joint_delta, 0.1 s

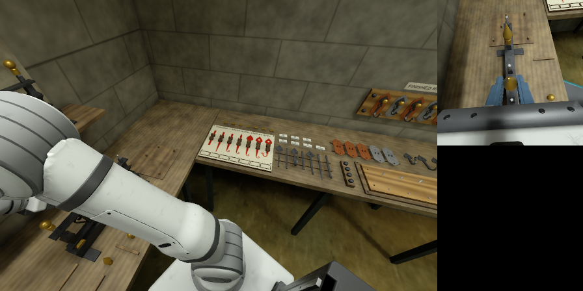R joints -38 30 100 -45 69 125, 552 196 268, 29 -61 -74, -90 -44 1, 22. Torso joints 539. Base. Camera -21 89 774, 48 -53 -70, -74 -67 0

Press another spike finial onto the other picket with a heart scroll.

R501503499503500501478 B500500500
